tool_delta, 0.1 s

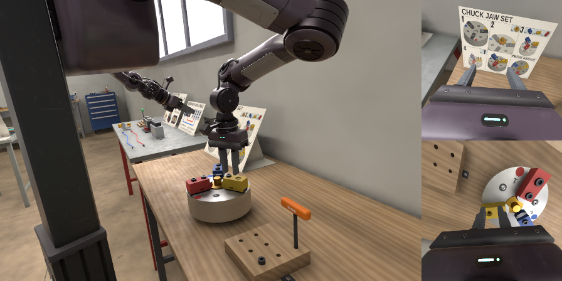R 29 290 733, 0 100 1, -80 0 60, 27. L -124 172 1239, 70 57 43, 53 0 -85, 70. Base. Camera 1232, -3 26 97, 99 10 0

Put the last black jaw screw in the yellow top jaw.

R531465500500500450500 L500501500500500500500 B500500500
